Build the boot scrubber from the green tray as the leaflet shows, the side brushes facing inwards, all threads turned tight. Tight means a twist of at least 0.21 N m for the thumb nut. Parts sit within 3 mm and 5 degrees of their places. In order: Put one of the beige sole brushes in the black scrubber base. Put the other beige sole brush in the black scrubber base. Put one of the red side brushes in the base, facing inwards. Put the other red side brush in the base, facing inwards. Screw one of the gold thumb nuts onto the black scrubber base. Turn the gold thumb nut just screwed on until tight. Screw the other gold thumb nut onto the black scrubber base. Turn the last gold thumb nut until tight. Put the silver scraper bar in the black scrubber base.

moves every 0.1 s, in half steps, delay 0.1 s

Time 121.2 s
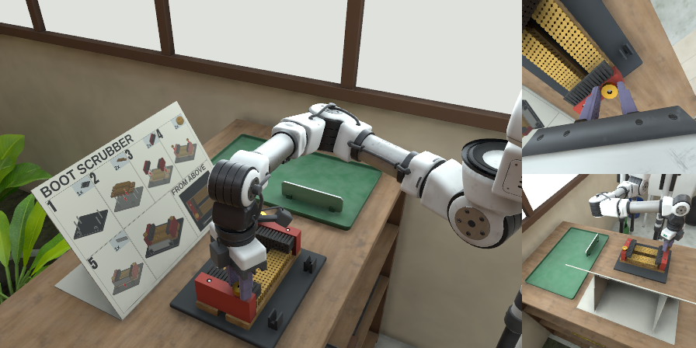C534 R484662392501600499556499417025e529619469

hold
hold
R500500500500544500500
R500500500500588500500
R500500500500606500500
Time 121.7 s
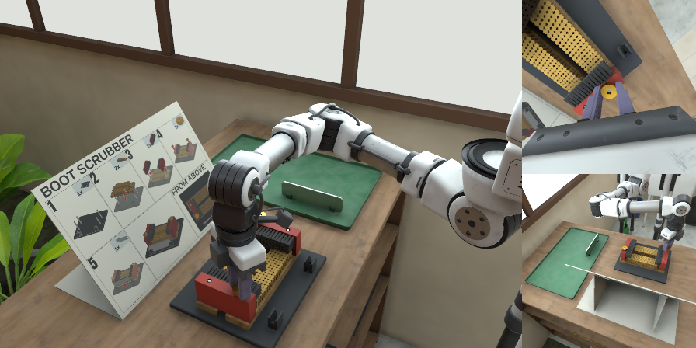C534 R484662392501600499546499411025e529619469

R500500500500606500500
R500500500500606500500
R500500500500608500500
R500500500500608500500
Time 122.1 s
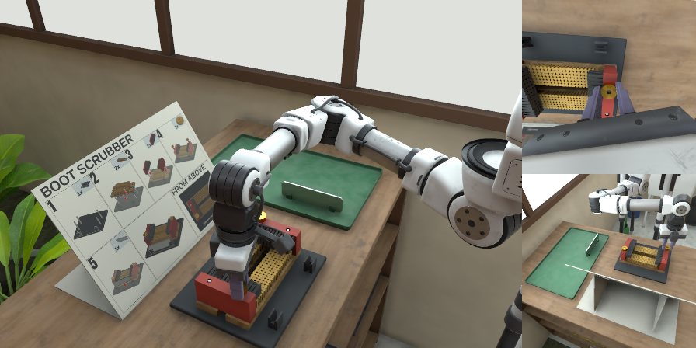C534 R484662392500600500471500404025e530614469

R500500500500608500500
R500500500498606500500e504486501
R500500500498606500500
R500500500498608500500
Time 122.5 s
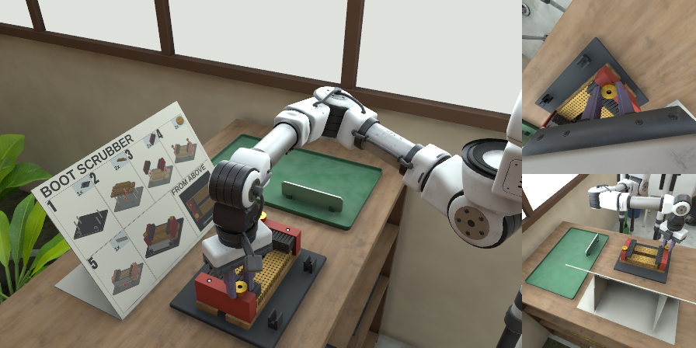C534 R484662392500600500412500453025e531610469

R500500500498608500500
R500500500498608500500
R500500500500608500500
R500500500500608500500
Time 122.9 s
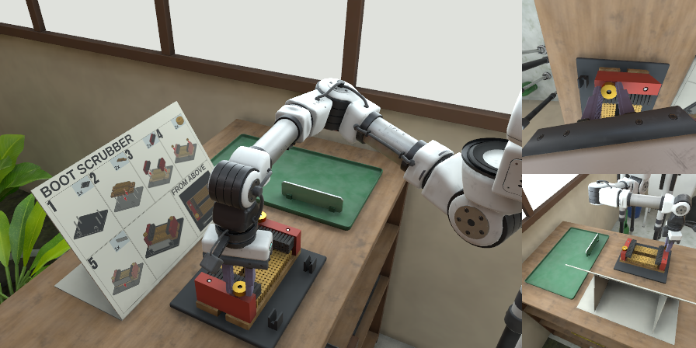C534 R484662392500600500404500529025e532605469

R500500500498606500500
R500500500498606500500
R500500500498608500500
R500500500498608500500e500502500
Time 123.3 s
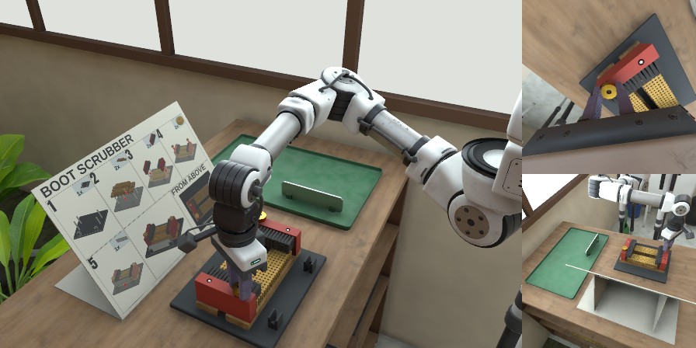C534 R484662392500600500453500588025e533598468

R500500500498608500500e498510502
R500500500498606500500e500502500
R500500500498606500500e498510502
R500500500498608500500
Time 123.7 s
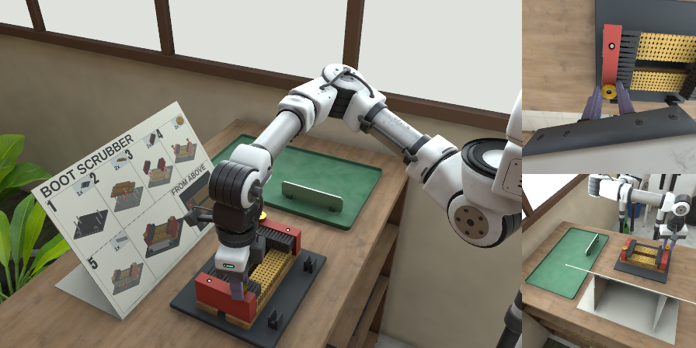C534 R484662392500600500529500596025e534597467

R500500500498608500500e502492498
R500500500498608500500e500506502
R500500500498608500500
R500500500498608500500e505484497
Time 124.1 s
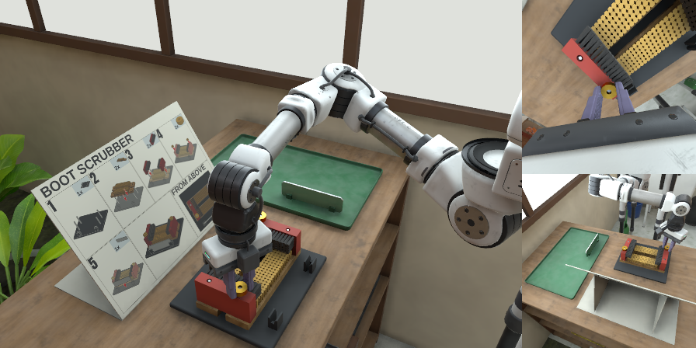C534 R484662392501600500588499547025e534598467

R500500500498600500511
R500500500500564500500
R500500500500524500500
hold
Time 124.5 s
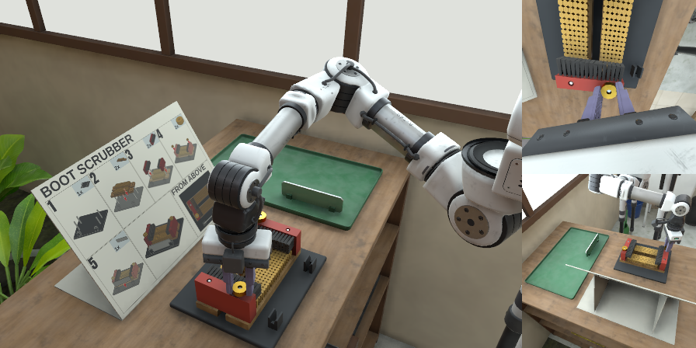C534 R484662392501600500599499483025e535593466

hold
hold
R500500500500492500500
R500500500500456500500
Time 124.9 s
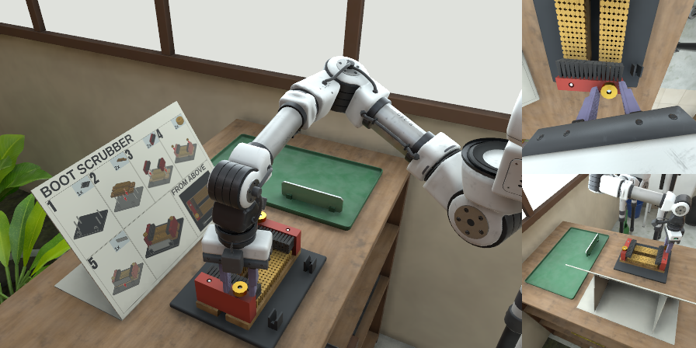C534 R484662392501600500598499481036e535593466

R500500500500416500500
R500500500500398500500
R498500500500394500500
R500500500500392500500e491536507
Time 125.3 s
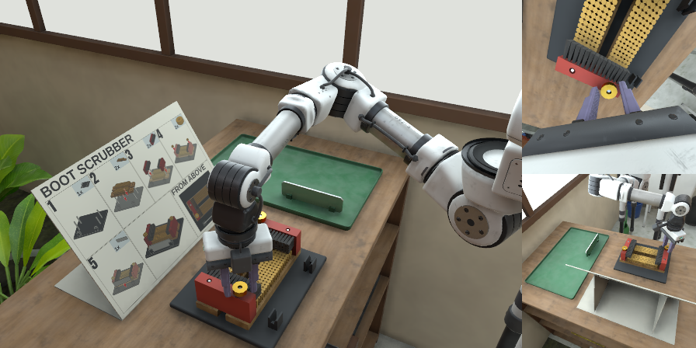C534 R484662392501600500595499531036e534598468

R500500500500392502500
R500500500500392502500
R500500500502394500500
R500500500502394500500
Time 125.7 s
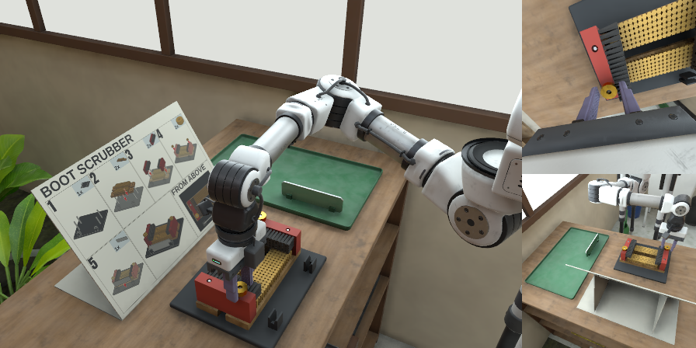C534 R484662392500600499545500589036e532604469

R500500500500392500500
R500502500500392500500e495534505
R500500500500392500500
R500500500500392500500
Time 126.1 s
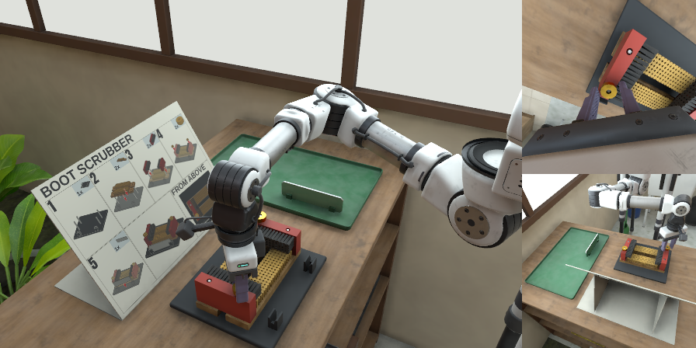C534 R484662392500600500469500595036e531610469

R500500500500394500500
R500500500500394500500
R500500500500392500500
R500502500500392500500
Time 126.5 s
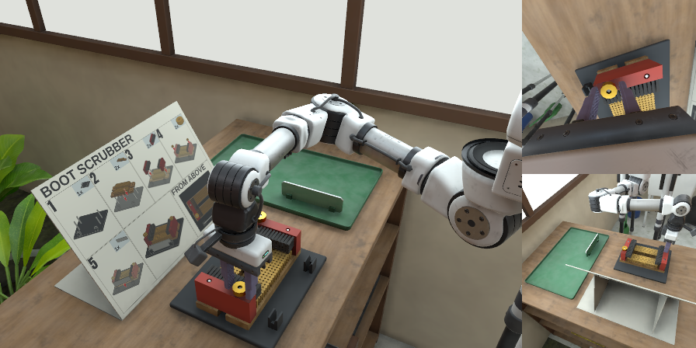C534 R484662392501600500411501546036e530614469

R500500500500392500500
R500500500500394502500e502492500
R500500500500394502500
R500500500500392500500
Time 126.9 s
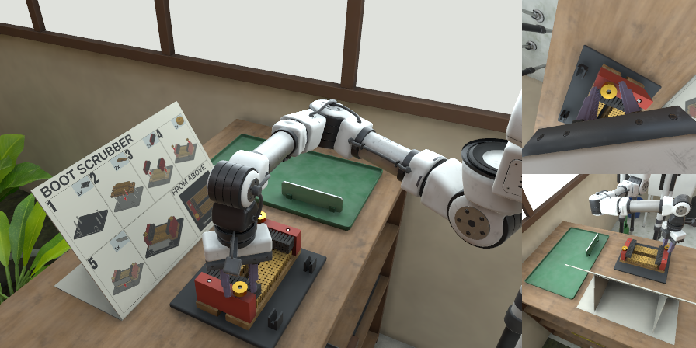C534 R484662392501600500405500469036e529616469

R500500500500392500500
R500500500500392500500
R500500500500392500500e504482501
R500500500502394500500
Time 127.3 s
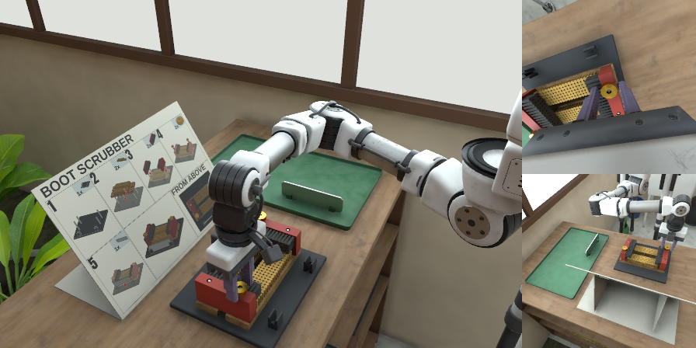C534 R484662392500600499455500411036e529618469

R500500500502394500500
R500500500500392500500
R500500500500400500500
R500500500500436500500
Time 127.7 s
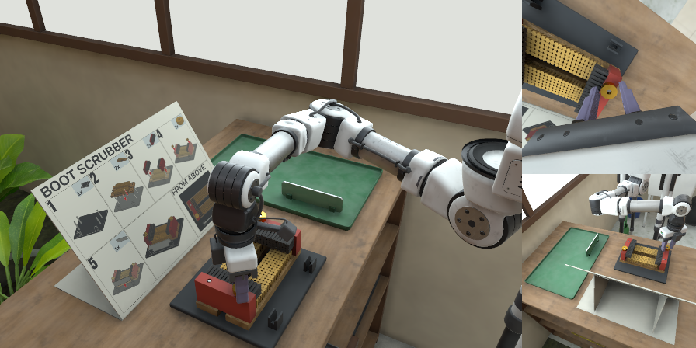C534 R484662392501600500531500405036e529618469

hold
R500500500500496500500
R500500500500500500464
hold
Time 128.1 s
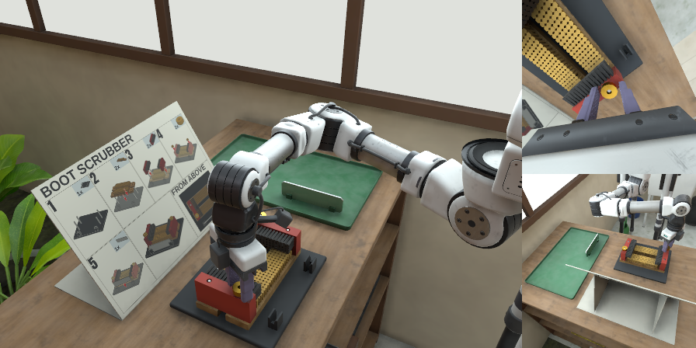C534 R484662392501600500557500418036e529619469

hold
hold
hold
hold
hold
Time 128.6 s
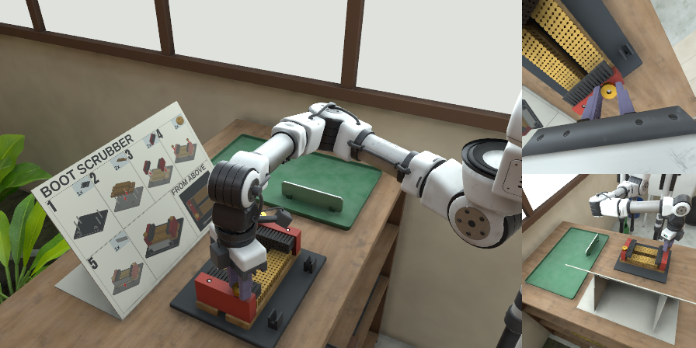C534 R484662392501600500556499417025e529619469

hold
R500500500500544500500
R500500500500588500500
R500500500500606500500
R500500500500606500500
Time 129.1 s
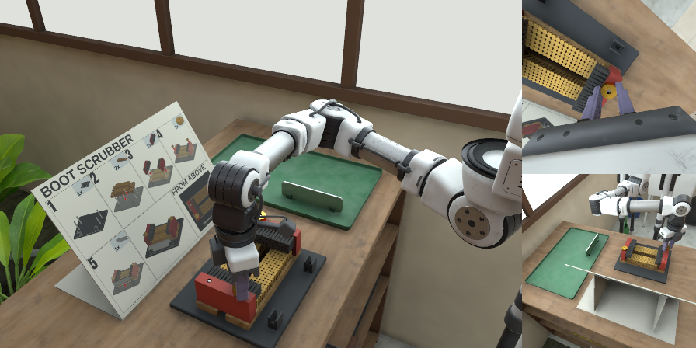C534 R484662392501600500519500402025e529617469

R500500500500608500500
R500500500500608500500
R500500500500608500500
R500500500500606500500
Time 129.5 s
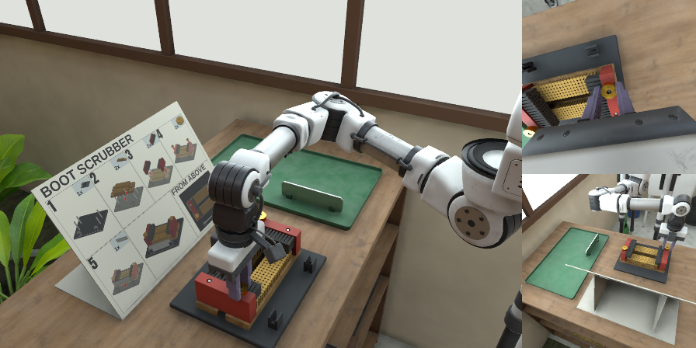C534 R484662392500600500444500417025e530613469

R500500500500606500500
R500500500498608500500
R500500500498608500500
R500500500500608500500
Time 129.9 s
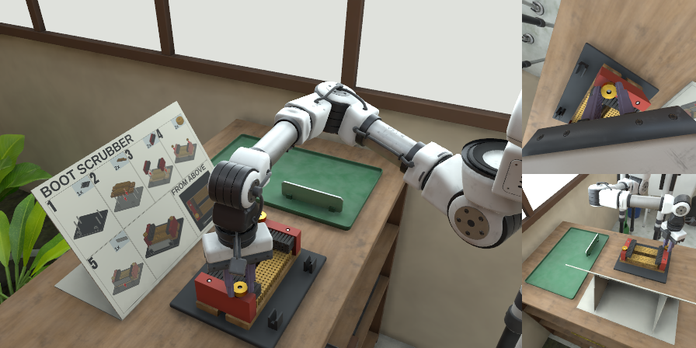C534 R484662392500600500402500481025e531607469

R500500500500608500500
R500500500500608500500
R500500500498608500500
R500500500498608500500
